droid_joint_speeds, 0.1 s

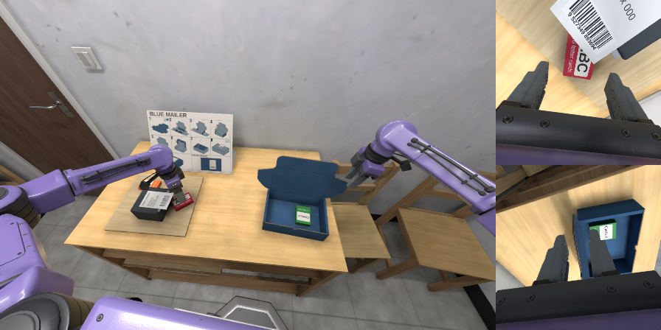R joints 87 54 93 84 -53 -104 -25, 570 -292 218, 0 14 -99, -100 3 0, 30. L joints 87 67 74 98 -69 -85 9, 494 362 102, 0 0 -100, 73 68 0, 76. Torso joints 799. Base. Head 9 48. Camera 128 12 733, 66 10 -74, 16 -99 0

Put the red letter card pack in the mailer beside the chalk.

[0.00, -0.01, 0.00, -0.02, 0.00, 0.00, -0.02, 0.68, -0.30, -0.29, -0.10, -0.39, -0.22, 0.47, -0.25, 0.16, -0.001, 0.000, 0.000, 0.00, 0.00, 0.00]
